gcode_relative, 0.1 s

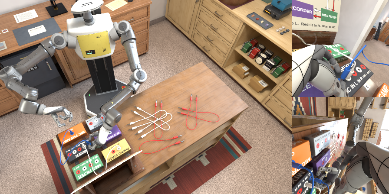R 673 -261 188, 74 38 -55, -46 89 0, 12, tips 17 31 122, 18 71 124, 7 47 80, -11 43 71. L 777 -173 71, -14 -79 -60, -99 15 3, 12, tips 16 -30 122, 18 -71 124, 7 -47 80, -11 -45 76. Base. Camera 1316 14 1288, -53 17 -83, 28 96 2

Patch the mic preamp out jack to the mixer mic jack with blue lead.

T1 G91 G1 X-0.4 Y0.0 Z0.2 A0.0 B0.0 C0.0 S11.7
T2 G91 G1 X-0.2 Y-1.4 Z6.8 A0.0 B0.0 C0.0 S12.1
T2 M100 (ring) 0.0 0.4 -1.5
